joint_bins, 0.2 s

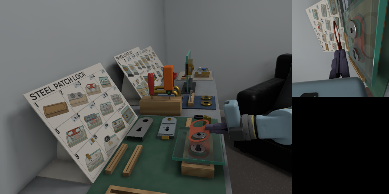R joints 80 58 58 133 -31 -43 -111, 535 -163 94, 93 28 -23, -21 -11 -97, 0. Torso joints 507. Base. Camera 277 336 403, 68 -65 -34, -71 -70 -8

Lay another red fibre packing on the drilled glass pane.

128 128 128 128 128 128 128 0 128 128 128 128
